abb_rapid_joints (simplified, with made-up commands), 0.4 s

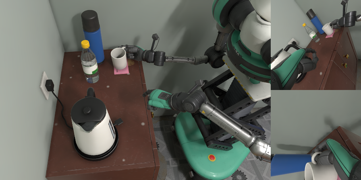R joints 5 -5 -2 111 -64 -55 173, 556 -331 71, 97 -23 5, -18 -86 -47, 0, tips 15 48 122, 26 47 124, 6 50 124, -10 43 56, -22 42 51. L joints 70 60 -67 120 69 -45 10, 496 84 104, 14 -17 -98, -64 74 -22, 0, tips 33 -78 94, 29 -110 121, 5 -40 64, -10 -38 58, -22 -38 54. Torso joints 210. Camera 699 562 837, -16 -61 -77, -97 24 1
T_ROB_R: MoveAbsJ [5.0,-4.9,-2.3,110.8,-64.2,-55.4,172.8], v10, fine, tool0;
T_ROB_R: g_MoveTo 0.0;
T_ROB_R: Set_thumb [15.5,48.2,121.9];
T_ROB_R: Set_index [26.2,47.2,124.1];
T_ROB_R: Set_middle [6.5,49.6,124.4];
T_ROB_R: Set_ring [-10.0,43.4,56.0];
T_ROB_R: Set_little [-21.9,41.7,50.9];
T_ROB_L: MoveAbsJ [70.5,60.4,-67.4,120.5,68.7,-45.3,10.4], v10, fine, tool0;
T_ROB_L: g_MoveTo 0.0;
T_ROB_L: Set_thumb [33.1,-78.4,94.0];
T_ROB_L: Set_index [28.8,-109.9,121.2];
T_ROB_L: Set_middle [5.3,-40.1,63.8];
T_ROB_L: Set_ring [-10.2,-37.6,58.4];
T_ROB_L: Set_little [-21.8,-37.5,54.1];
Set_torso [210.4];

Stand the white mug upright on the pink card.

T_ROB_R: MoveAbsJ [4.9,-7.1,-0.9,110.3,-65.5,-53.3,172.5], v30, fine, tool0;
T_ROB_R: g_MoveTo 0.1;
T_ROB_R: Set_thumb [18.8,73.0,108.1];
T_ROB_R: Set_index [19.2,35.4,118.1];
T_ROB_R: Set_middle [4.8,36.9,116.8];
T_ROB_R: Set_ring [-9.8,43.7,55.3];
T_ROB_R: Set_little [-21.5,41.6,51.1];
T_ROB_L: MoveAbsJ [70.5,60.5,-67.3,120.6,68.7,-45.4,10.4], v10, fine, tool0;
T_ROB_L: Set_thumb [33.1,-78.3,94.0];
T_ROB_L: Set_index [28.8,-110.0,121.2];
T_ROB_L: Set_middle [5.3,-39.9,63.9];
T_ROB_L: Set_ring [-10.0,-37.5,59.0];
T_ROB_L: Set_little [-21.7,-37.3,54.6];
